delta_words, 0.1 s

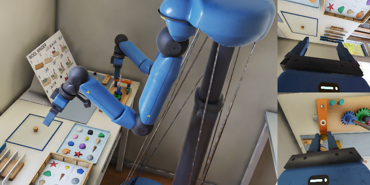R 15 974 1846, 0 100 0, -8 0 -100, 27. L -223 824 1154, -42 90 9, -20 0 -98, 94. Base. Camera 1071, 8 50 86, 99 -15 0

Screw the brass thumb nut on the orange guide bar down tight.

R down 3 cw 30 close 27 L right 0 B500500500
